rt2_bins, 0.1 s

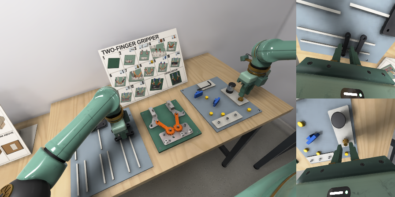R 441 -370 59, 1 0 -100, -1 -100 0, 23. L 506 204 39, 0 -1 -100, 100 -1 0, 24. Base. Camera 161 178 556, 67 -20 -72, -39 -92 -10

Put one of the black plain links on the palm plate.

0 128 128 128 128 128 128 203 127 128 124 128 128 128 200 128 128 128
